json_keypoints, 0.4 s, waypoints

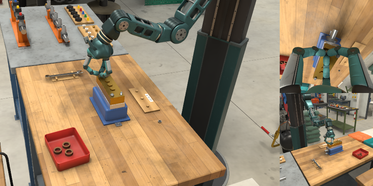R 530 -253 122, 0 0 -100, -73 68 0, 8, tips 0 -11 136, 10 6 136, -11 7 136. Base. Camera 1417 469 807, -72 -43 -55, -56 82 9
{"arm": {"points": [530.4, -252.9, 241.6, 540.2, -262.7, 121.6, 519.9, -243.9, 121.6], "thumb": [0.0, -11.5, 135.8], "index": [10.3, 5.9, 136.2], "middle": [-11.4, 6.6, 136.1]}, "base": [0.0, 0.0, 0.000]}

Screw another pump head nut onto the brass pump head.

{"arm": {"points": [530.6, -254.4, 237.6, 529.9, -263.3, 117.5, 530.1, -243.3, 117.7], "thumb": [0.0, -0.2, 126.8], "index": [-3.7, -3.5, 124.0], "middle": [2.8, -3.6, 123.4]}, "base": [0.3, 0.0, 0.001]}
